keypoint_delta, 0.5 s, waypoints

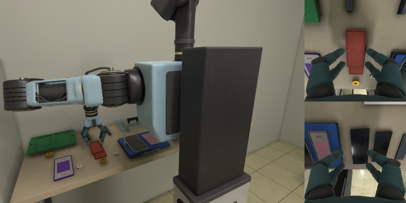R 93 363 890, -1 100 0, 88 1 48, 54, tips 19 -35 131, 19 35 131, -19 35 131, -19 -35 131. L -300 417 772, 0 100 0, 87 0 50, 50, tips 19 33 131, 19 -33 131, -19 -33 131, -19 33 131. Base. Camera 1267, 0 27 96, 100 1 0

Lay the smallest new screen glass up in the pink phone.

R586547549502501502503499500t500500500i500500500m500500500r500500500 L500500500496500498504500502t500500500i500500500m500501500r500500500
